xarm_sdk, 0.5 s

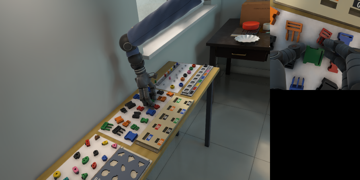R 820 -388 27, -27 2 -96, -15 99 7, 43, tips 0 -33 177, 15 30 178, -15 35 179. Base. Camera 304 387 691, 53 -66 -53, -83 -54 -16
arm.set_servo_cartesian([819.9, -388.1, 27.5, 176.1, -15.4, -170.0])
arm.set_gripper_position(240)
arm.move_thumb(0.0, -33.3, 176.5)
arm.move_index(15.2, 29.5, 177.7)
arm.move_middle(-15.2, 34.8, 178.5)
base.move(0.0, 0.0, 0.0)

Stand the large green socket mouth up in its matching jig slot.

arm.set_servo_cartesian([822.7, -392.3, 50.0, 169.5, -13.7, -185.4])
arm.set_gripper_position(283)
arm.move_thumb(0.0, -36.5, 176.6)
arm.move_index(15.2, 35.2, 177.8)
arm.move_middle(-15.2, 35.5, 178.5)
